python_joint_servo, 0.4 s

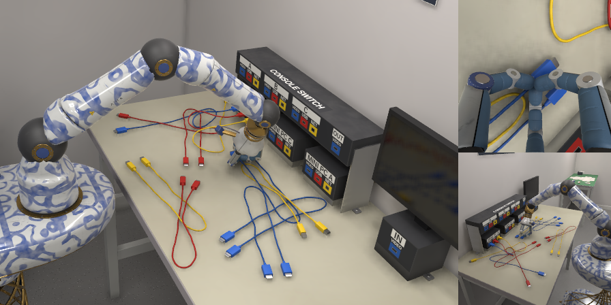R joints 13 49 2 79 32 62 -57, 610 13 9, 2 50 -87, 89 39 25, 2, tips 0 -9 133, 7 4 129, -8 6 133. Torso joints 499. Base. Camera -122 -1173 909, 43 73 -53, 88 -47 7
arm.servo_j([0.230, 0.848, 0.040, 1.379, 0.561, 1.075, -0.989])
arm.gripper.move(0.002)
arm.move_thumb(0.000, -0.009, 0.133)
arm.move_index(0.007, 0.004, 0.129)
arm.move_middle(-0.008, 0.006, 0.133)
torso.move(0.499)
base.move(0.000, 0.000, 0.000)

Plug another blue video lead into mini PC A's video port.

arm.servo_j([0.242, 0.796, 0.034, 1.354, 0.544, 1.149, -0.960])
arm.gripper.move(0.000)
arm.move_thumb(0.000, -0.002, 0.128)
arm.move_index(0.002, 0.001, 0.126)
arm.move_middle(0.002, -0.001, 0.125)
